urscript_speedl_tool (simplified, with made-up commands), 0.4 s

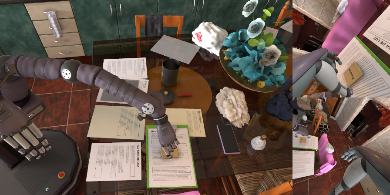R -342 551 311, 0 100 0, 79 0 -61, 114, tips 15 -24 137, 21 109 141, 4 109 141, -13 110 136, -28 111 118. L 104 905 454, 34 94 1, -12 3 99, 53, tips 15 6 140, 15 -89 141, 7 -35 80, -9 -32 70, -22 -32 63. Camera 968, 0 77 64, 100 0 0

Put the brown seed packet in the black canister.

right: speedl(in_tool([0.000, 0.000, 0.000, 0.00, 0.00, 0.00]), a=5)
right: rq_move(0)
right: set_thumb([0.000, 0.000, 0.000])
right: set_index([0.000, 0.000, 0.000])
right: set_middle([0.000, 0.000, 0.000])
right: set_ring([0.000, 0.000, 0.000])
right: set_little([0.000, 0.000, 0.000])
left: speedl(in_tool([0.024, -0.009, 0.029, 0.01, -0.02, 0.02]), a=5)
left: rq_move(171)
left: set_thumb([0.000, -0.021, 0.001])
left: set_index([0.001, 0.024, -0.001])
left: set_middle([0.000, 0.000, -0.005])
left: set_ring([0.000, 0.000, -0.003])
left: set_little([0.000, 0.000, -0.003])
